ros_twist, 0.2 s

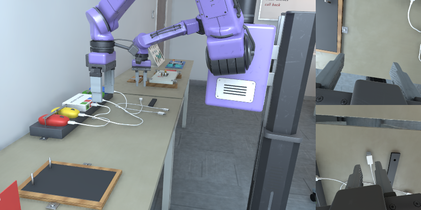R 526 -317 84, 0 0 -100, -92 -39 0, 27. L 414 274 192, 0 0 -100, 15 -99 0, 92. Base. Camera 22 977 413, 29 -91 -30, -95 -31 4

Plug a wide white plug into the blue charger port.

right_twist: {linear: {x: -0.001, y: -0.002, z: -0.003}, angular: {x: 0.01, y: 0.00, z: -0.01}}
right_gripper: {position: 0.027}
left_twist: {linear: {x: 0.000, y: 0.000, z: 0.000}, angular: {x: 0.00, y: 0.00, z: 0.00}}
left_gripper: {position: 0.092}
cmd_vel: {linear: {x: 0.000, y: 0.000}, angular: {z: 0.00}}
